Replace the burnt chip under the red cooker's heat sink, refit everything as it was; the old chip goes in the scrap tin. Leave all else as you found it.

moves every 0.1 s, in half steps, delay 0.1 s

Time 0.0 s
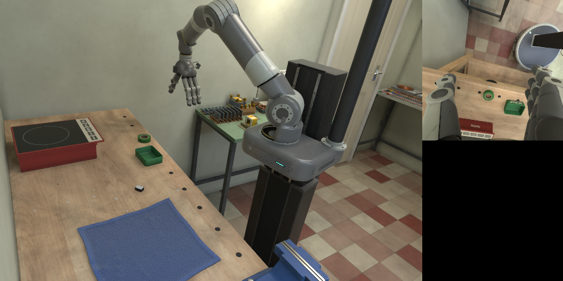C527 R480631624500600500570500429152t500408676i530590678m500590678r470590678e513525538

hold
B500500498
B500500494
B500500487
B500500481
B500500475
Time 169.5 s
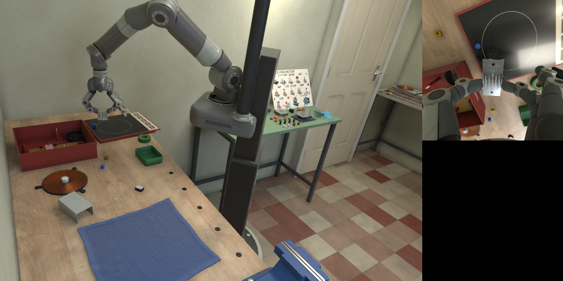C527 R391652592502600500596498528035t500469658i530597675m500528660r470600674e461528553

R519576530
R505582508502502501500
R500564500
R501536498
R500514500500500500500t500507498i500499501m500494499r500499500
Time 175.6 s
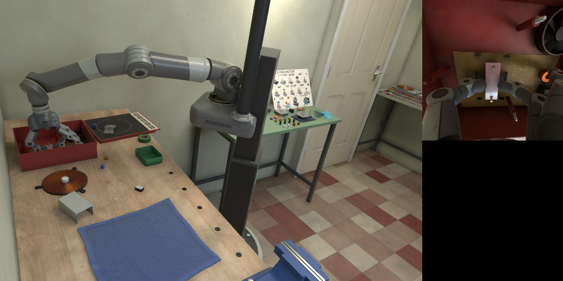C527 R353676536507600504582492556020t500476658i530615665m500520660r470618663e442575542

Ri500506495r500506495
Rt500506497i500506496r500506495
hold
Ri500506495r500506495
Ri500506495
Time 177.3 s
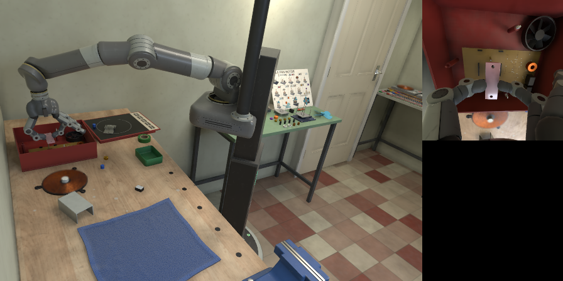C527 R355659535506600504582493557020t500476658i530623658m500520661r470626656e445566541

R583460464503474499500
R599484457501470498500
R603496457501470498500
R605500458501470498500
R603500457501470498500
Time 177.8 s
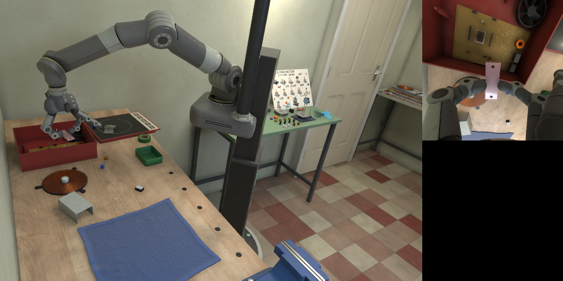C527 R376651526505600505567493574020t500476658i530623658m500520661r470626656e463543532

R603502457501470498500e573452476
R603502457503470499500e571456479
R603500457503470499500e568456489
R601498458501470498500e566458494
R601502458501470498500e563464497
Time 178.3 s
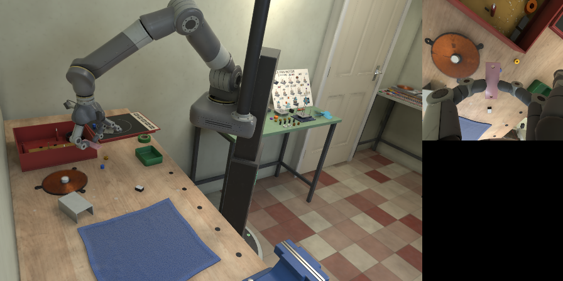C527 R407652513502600507540493591020t500476658i530623658m500520661r470626656e483528527

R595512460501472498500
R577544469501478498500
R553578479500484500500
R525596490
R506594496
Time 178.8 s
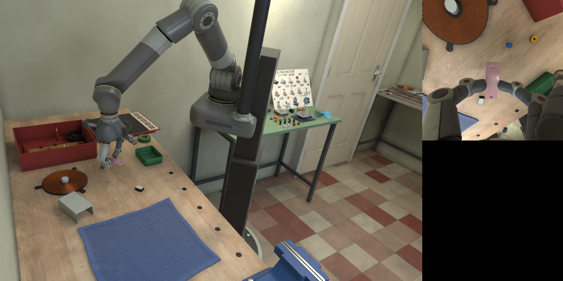C527 R428664504501600508520492598020t500476658i530623658m500520661r470626656e494524523

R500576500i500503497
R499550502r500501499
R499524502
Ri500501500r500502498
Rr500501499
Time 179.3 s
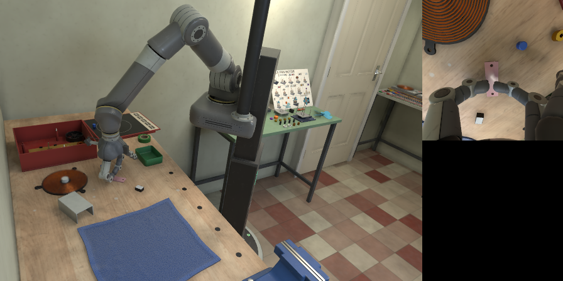C527 R428679504501600508520492598006t500482655i530626655m500511657r470626655e488534518

hold
R500494500t500495503i500498502m500509504r500498502
R500474500t500493503m500512504
R500448500i500499501r500498502
R500422500t500496501
R497406503m500502500
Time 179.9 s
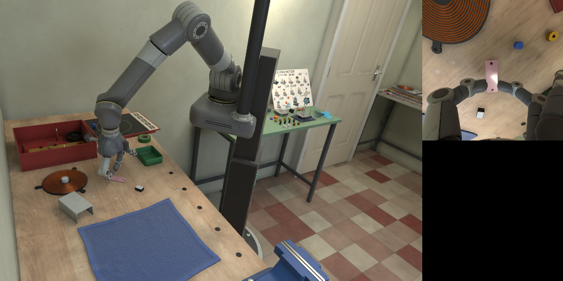C527 R428673504501600507520493598020t500477658i530625657m500521660r470626656e490530520

R474406512501508498500
R447422523501516498500
R419454534503522499500
R405486540503528499500
R397500543501530498500
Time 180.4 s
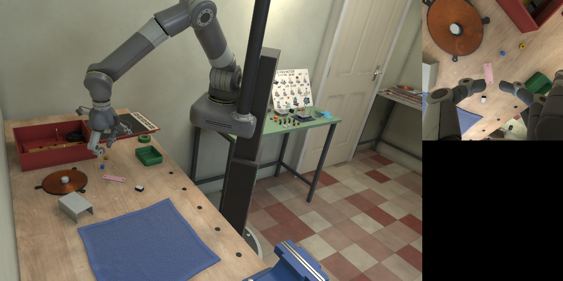C527 R417651509502600507531492595024t500475658i530625657m500523660r470625657e491523526

R396500545501530498500
R398500546500530500500
R399500542499530502500
R399500542499530502500
R399500544500530500500
